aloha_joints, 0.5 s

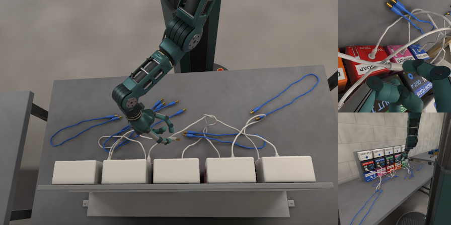R joints 77 26 61 14 -78 -127, 298 -381 926, 63 41 -67, 34 63 70, 34, tips 0 29 107, 20 12 152, -20 12 152. Torso joints 835. Base. Camera 533 -398 1799, -33 8 -94, 51 85 -11
[1.348, 0.455, 1.064, 0.243, -1.369, -2.211, 0.23, 0.000, 0.029, 0.107, 0.020, 0.012, 0.152, -0.020, 0.012, 0.152, 0.835, 0.000, 0.000, 0.000]

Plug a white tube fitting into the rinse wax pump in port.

[1.348, 0.518, 0.854, 0.300, -1.251, -2.273, 0.23, 0.000, 0.029, 0.107, 0.020, 0.012, 0.152, -0.020, 0.012, 0.152, 0.835, 0.000, 0.000, 0.000]
